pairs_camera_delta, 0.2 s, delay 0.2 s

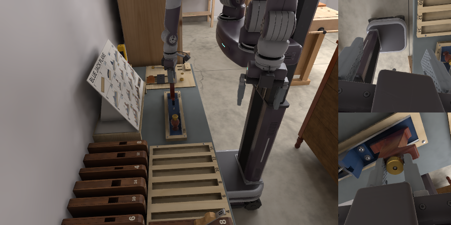R 14 -180 1161, 5 78 62, 22 -62 76, 29. L 267 -32 657, 4 78 63, -97 -12 21, 94. Base. Camera 716, -5 -78 -62

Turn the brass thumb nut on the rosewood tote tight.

R: position x=+0 y=+0 z=+0 rotation rx=+0.3 ry=+4.4 rz=+3.4 grip=-29 | L: position x=+0 y=+0 z=+0 rotation rx=-0.1 ry=+0.0 rz=+0.0 | base forward=+0 left=+0 turn_left=+0.0
